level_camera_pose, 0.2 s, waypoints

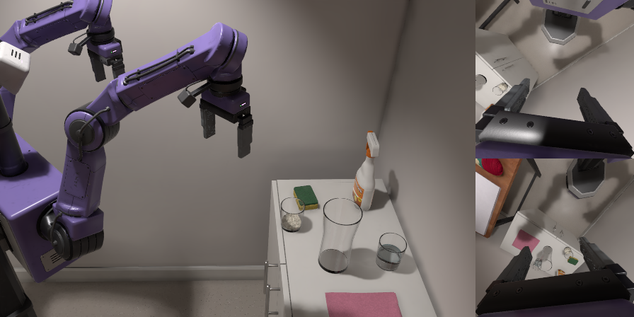R -27 566 791, 0 100 -2, -72 1 69, 94. L -353 605 1122, 0 100 0, -71 0 70, 94. Camera 1126, 0 61 79, 100 0 0
R493642448500600498428501569094 L412651530500600500429500570094

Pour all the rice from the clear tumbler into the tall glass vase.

R497645447499599486423508564094
